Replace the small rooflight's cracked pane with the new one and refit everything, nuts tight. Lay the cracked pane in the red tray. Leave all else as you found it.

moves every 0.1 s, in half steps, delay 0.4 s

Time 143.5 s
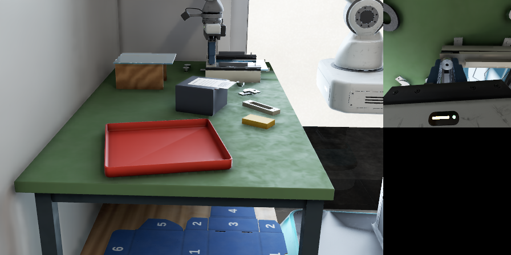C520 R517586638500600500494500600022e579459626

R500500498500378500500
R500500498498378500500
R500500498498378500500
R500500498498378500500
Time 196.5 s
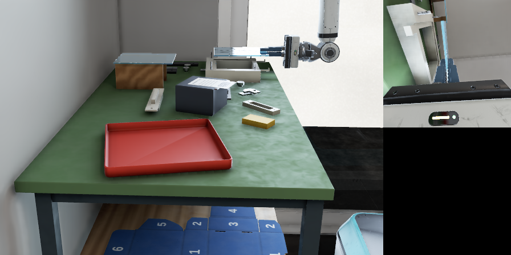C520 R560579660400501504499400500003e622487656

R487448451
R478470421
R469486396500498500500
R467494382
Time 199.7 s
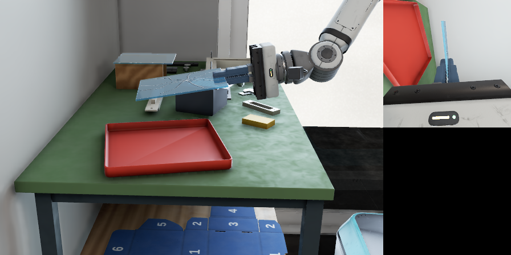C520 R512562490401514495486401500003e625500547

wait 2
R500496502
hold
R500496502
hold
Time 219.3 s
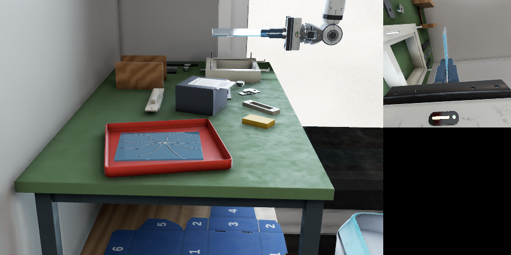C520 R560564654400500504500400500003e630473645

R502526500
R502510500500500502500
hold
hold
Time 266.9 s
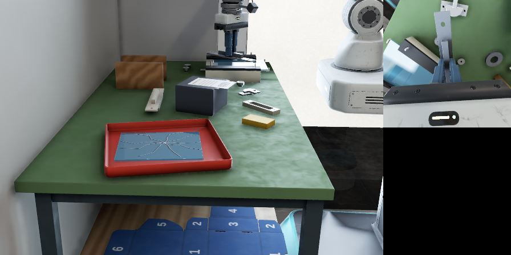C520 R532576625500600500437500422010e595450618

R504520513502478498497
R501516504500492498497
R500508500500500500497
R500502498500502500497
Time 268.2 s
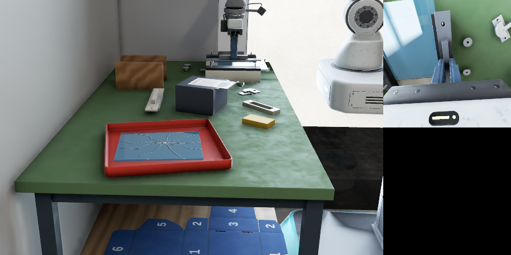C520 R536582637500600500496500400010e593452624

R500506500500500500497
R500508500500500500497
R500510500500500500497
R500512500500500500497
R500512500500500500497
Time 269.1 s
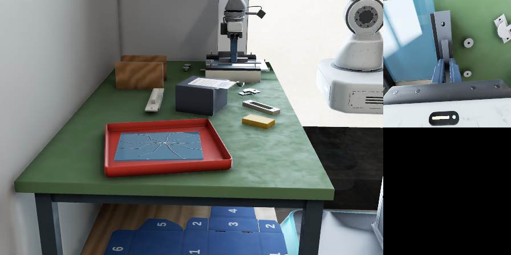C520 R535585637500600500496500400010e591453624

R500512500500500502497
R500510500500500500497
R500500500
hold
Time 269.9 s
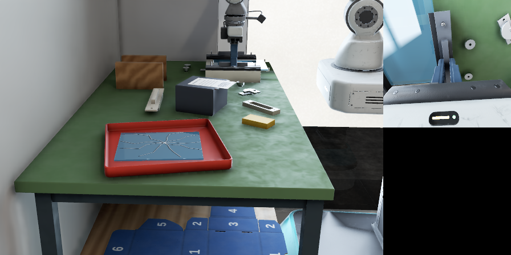C520 R536588637500600500496500400010e588454625

R500500500500500500520
hold
hold
hold
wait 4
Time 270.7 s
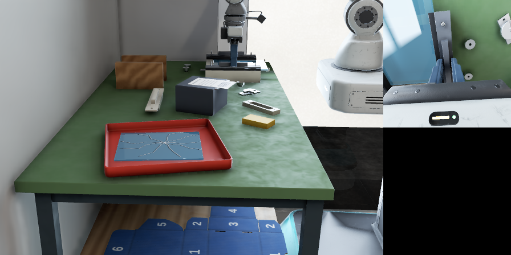C520 R535588637500600500496500400022e588454625

R500488500
R498476498500502500500
R488466486500510500500
R473462468500520500500
R448470441500536498500
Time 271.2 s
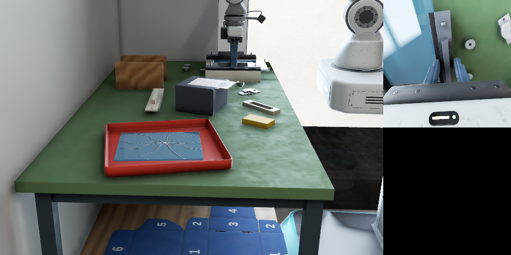C520 R536588637500600500496500400030e588454625

R428484417500552498500
R417494403500562500500
R413496398500564502500
R412494396500566502500
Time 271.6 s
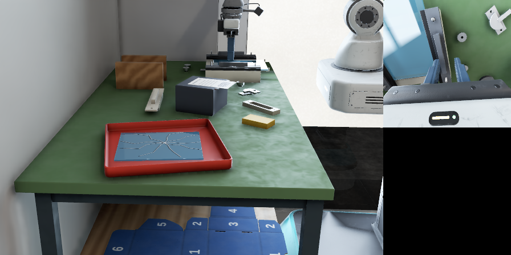C520 R532580633500600500486500401030e592452623

R410496395500566500500
R410498395500566500500
R412500398500566502500
R412508398500566502500
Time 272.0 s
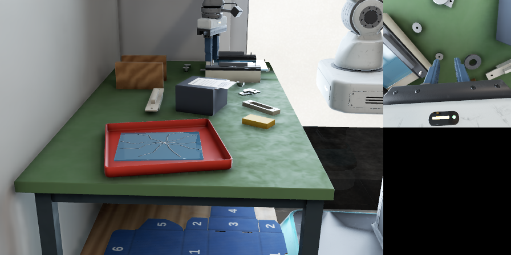C520 R514579613500600500445500417030e583456615

R413518400500566502500
R418532405500564502500
R427542415500558502500
R445540437500546502500
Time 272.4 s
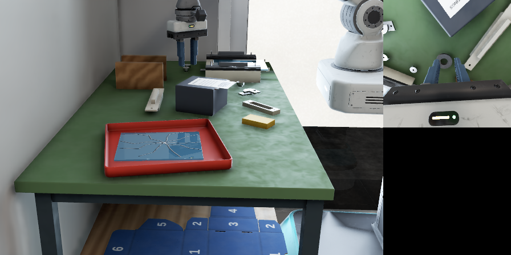C520 R495578591500600501412501452030e571465605

R463528458500530502500
R481512480498514502500
hold
hold
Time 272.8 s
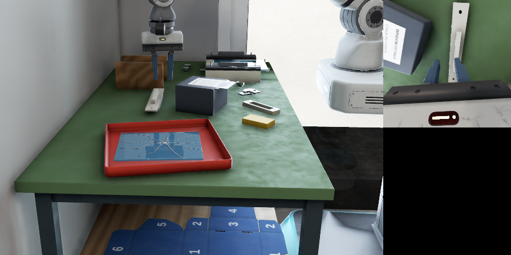C520 R481584573500600501401500490030e558479594

R502500502500500500500
hold
R498506502
R496514501
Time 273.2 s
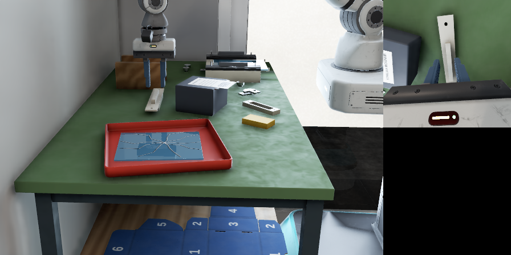C520 R475587568500600500400500504030e554485591

R496524501
R495532503500498500500
R497534504
R498530502
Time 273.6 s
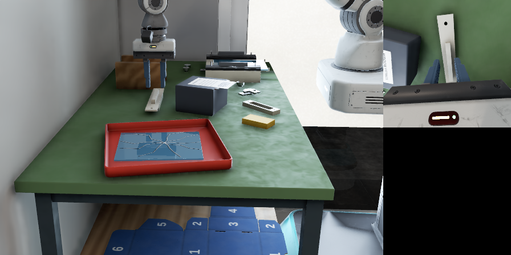C520 R475588568500600500400500504030e554486591

R500522500
R500512500
hold
R500502500
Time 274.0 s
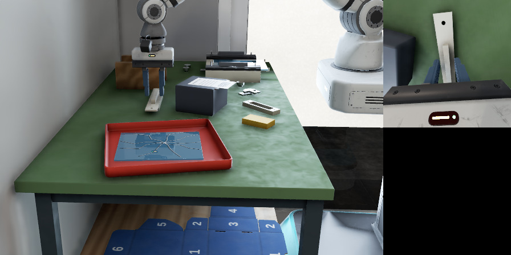C520 R474594568500600500400500503030e551489591

R500500500500500500477
hold
hold
hold
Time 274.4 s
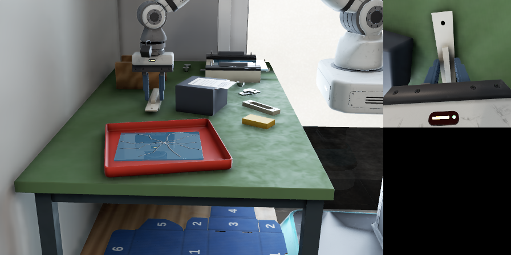C520 R474597568500600500400500503030e550491591

hold
hold
hold
R500500500500500500496
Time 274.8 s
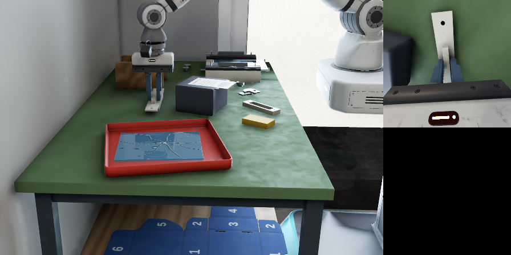C520 R474597568500600500400500503011e550491591

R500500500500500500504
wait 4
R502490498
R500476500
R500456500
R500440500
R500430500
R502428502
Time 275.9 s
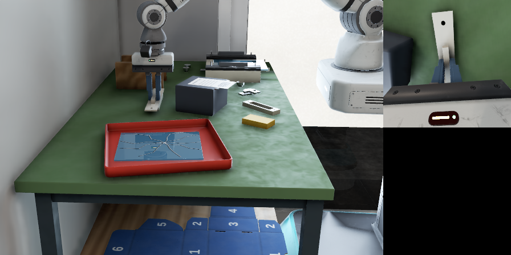C520 R474597568500600500400500503010e550491591

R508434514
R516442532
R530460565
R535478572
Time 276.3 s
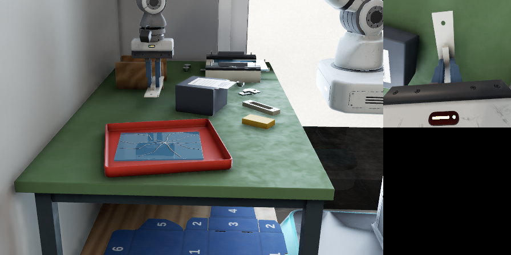C520 R474586568500600500400500503010e554485592

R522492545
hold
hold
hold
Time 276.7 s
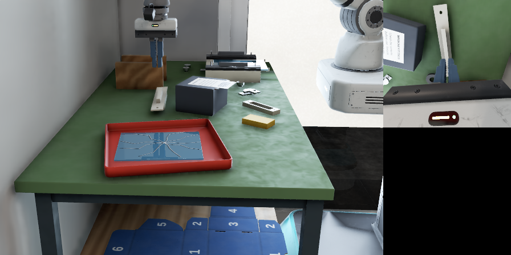C520 R478574575500600500400500503004e559477596

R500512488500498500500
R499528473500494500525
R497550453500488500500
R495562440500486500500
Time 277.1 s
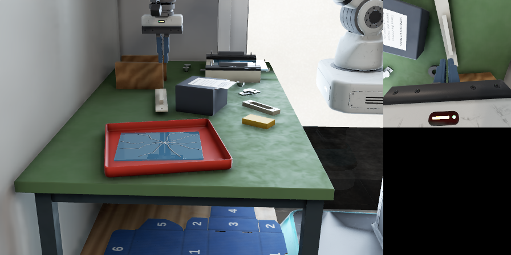C520 R480573581500600500400500503004e562474599

R496558446500488500500
R497538463500492502500
R499518484
R501504494500498500500
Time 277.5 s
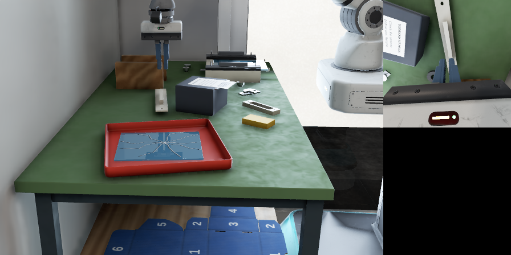C520 R480578576500600500400500498011e559477596

hold
hold
R500506500
R500514500
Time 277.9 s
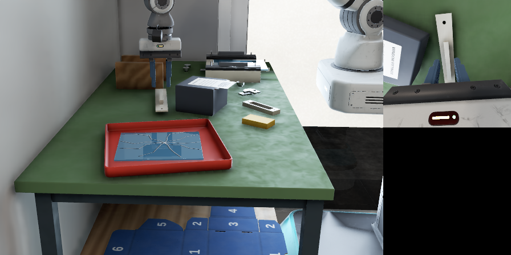C520 R479587567500600500400500492029e556483591

R500524500
R500532500
R502534500
R500530500
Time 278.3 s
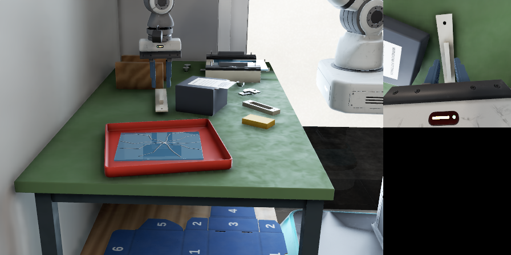C520 R479587567500600500400500492029e556483591

R502522500
R500514500
hold
R500500500
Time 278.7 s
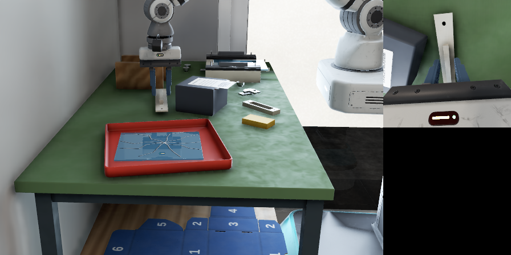C520 R479594567500600500400500492029e554486590

R500500500498500500478
hold
hold
hold
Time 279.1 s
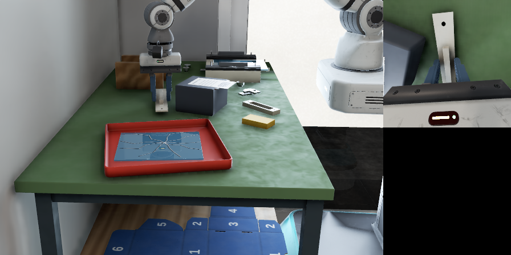C520 R479597567500600500400500492029e553487590

hold
hold
hold
R502498500500500500496
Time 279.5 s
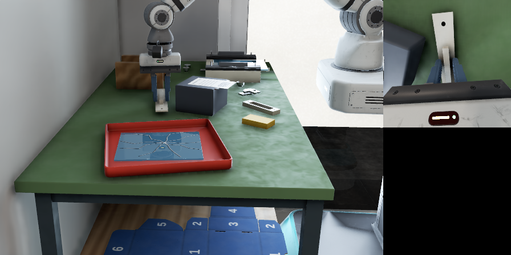C520 R479598567500600499400500492022e553488590

R502498500500500500504
R500498500
hold
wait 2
R500488500502500502500
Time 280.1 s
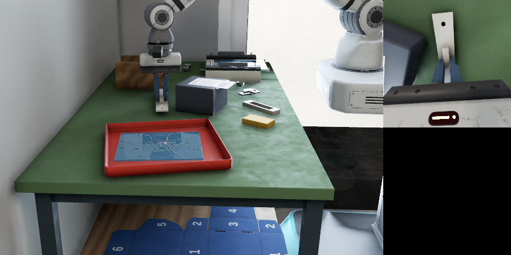C520 R479598567500600499400500492010e553487590

R500476500
R502456500
R502442500
R500432500
R500430502
R506434513
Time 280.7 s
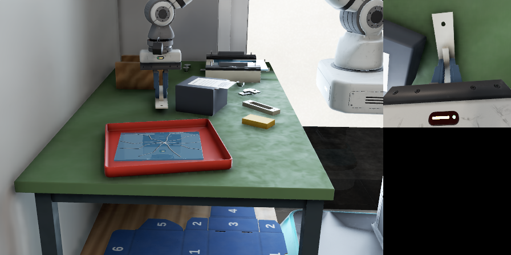C520 R479594567499600500400499492010e554486590

R514442531
R527458562500502500500
R539474593500504498500
R548488613500504498500
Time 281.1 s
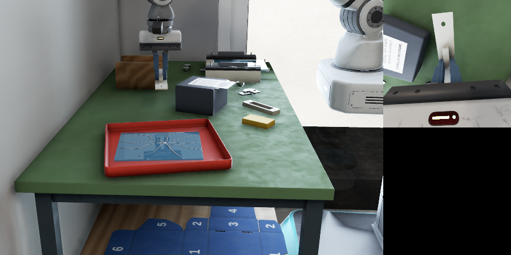C520 R479580567499600500400499492010e558480592

R551494620500506500500
R552498622500506500500
R554498622
R552500624502504498500
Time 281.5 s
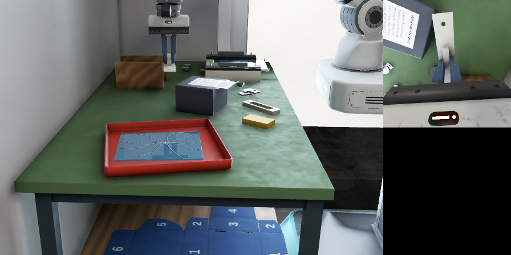C520 R486573582500600500400500493010e565471599

R552498624502506498500
R552498622500506500500
R552500622500504500500
R552504622502504500500
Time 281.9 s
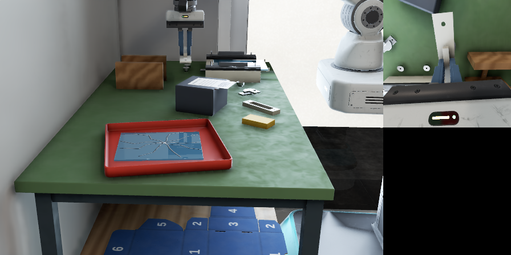C520 R497573608499600499400499496010e573463611

R551510620502504498500
R545518606500504498500
R535526586500504500500
R522534553
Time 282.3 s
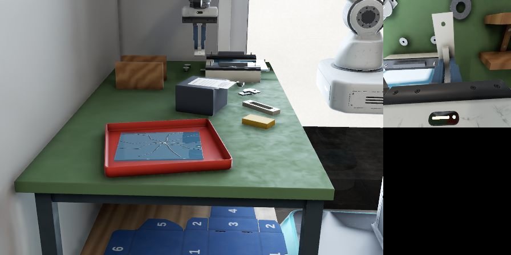C520 R508573634499600499400499500010e580458622

R511536527
R502530509
R500520502
R500510498
